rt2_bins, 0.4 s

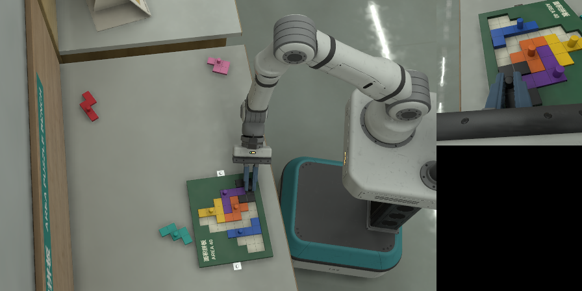R 434 212 36, -9 82 -57, 99 12 0, 11. Base. Camera 540 852 1676, 0 -42 -91, -99 -13 6

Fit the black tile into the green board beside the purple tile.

0 128 128 125 128 128 128 189 128 128 128
